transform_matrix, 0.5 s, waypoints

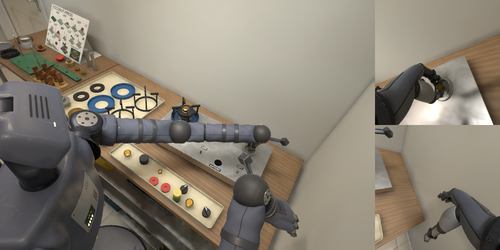R 608 -59 273, 0 0 -100, 100 0 0, 96, tips 15 -12 123, 21 106 124, 4 106 125, -13 107 122, -28 104 102. L 734 354 85, 0 0 -100, -31 -95 0, 12, tips 15 -33 125, 24 -61 126, 7 -60 126, -10 -40 66, -21 -39 59. Base. Camera 323 -286 871, 10 70 -71, 99 -6 9
right matrix: 0.000 1.000 -0.001 0.608 1.000 0.000 0.000 -0.059 0.000 -0.001 -1.000 0.273; gripper: 0.096; thumb: 0.015 -0.012 0.123; index: 0.021 0.106 0.124; middle: 0.004 0.106 0.125; ring: -0.013 0.107 0.122; little: -0.028 0.104 0.102
left matrix: 0.951 -0.308 -0.002 0.734 -0.308 -0.951 0.001 0.354 -0.003 0.000 -1.000 0.085; gripper: 0.012; thumb: 0.015 -0.033 0.125; index: 0.024 -0.061 0.126; middle: 0.007 -0.060 0.126; ring: -0.010 -0.040 0.066; little: -0.021 -0.039 0.059
base: 0.000 0.000 0.000

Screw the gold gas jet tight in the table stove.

right matrix: 0.000 1.000 -0.001 0.608 1.000 0.000 -0.001 -0.060 -0.001 -0.001 -1.000 0.273
left matrix: 0.358 -0.934 -0.002 0.733 -0.934 -0.358 0.000 0.354 -0.001 0.001 -1.000 0.084; gripper: 0.000; thumb: 0.016 -0.046 0.120; index: 0.023 -0.053 0.124; middle: 0.006 -0.053 0.123; ring: -0.010 -0.040 0.060; little: -0.020 -0.040 0.054
